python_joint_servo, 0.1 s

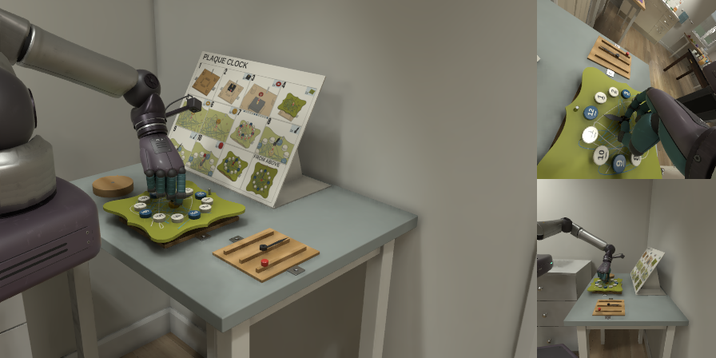R joints -67 77 -63 90 -142 -73 -68, 463 114 42, 1 1 -100, -43 -90 -1, 2, tips 18 34 106, 18 57 109, 6 45 63, -10 43 56, -22 42 51. Torso joints 712. Base. Camera -263 -646 507, 75 55 -37, 59 -81 2
arm.servo_j([-1.167, 1.348, -1.106, 1.579, -2.475, -1.280, -1.180])
arm.gripper.move(0.002)
arm.move_thumb(0.018, 0.034, 0.106)
arm.move_index(0.018, 0.057, 0.109)
arm.move_middle(0.006, 0.045, 0.063)
arm.move_ring(-0.010, 0.043, 0.056)
arm.move_little(-0.022, 0.042, 0.051)
torso.move(0.712)
base.move(0.000, 0.000, 0.000)

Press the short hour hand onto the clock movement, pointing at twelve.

arm.servo_j([-1.161, 1.359, -1.096, 1.575, -2.467, -1.272, -1.178])
arm.gripper.move(0.000)
arm.move_thumb(0.021, 0.054, 0.094)
arm.move_index(0.022, 0.037, 0.094)
arm.move_little(-0.021, 0.041, 0.052)
